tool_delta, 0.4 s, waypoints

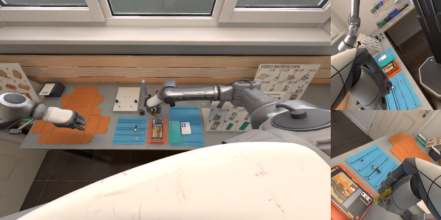R -69 706 385, 4 100 -2, -98 4 -20, 4, tips 17 38 134, 26 58 135, 8 59 135, -11 38 70. L -406 557 217, 17 98 0, -98 17 0, 0, tips 23 -48 87, 19 -52 135, 6 -47 80, -11 -44 71. Base. Head -18 60. Camera 830, 0 87 50, 100 0 0

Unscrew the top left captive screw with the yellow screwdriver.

R502502500496502600496t503517494i498492497m499489495r500500500 L500500500500499500500t500500500i499500500m500500500r500500500 B500500500 E501500
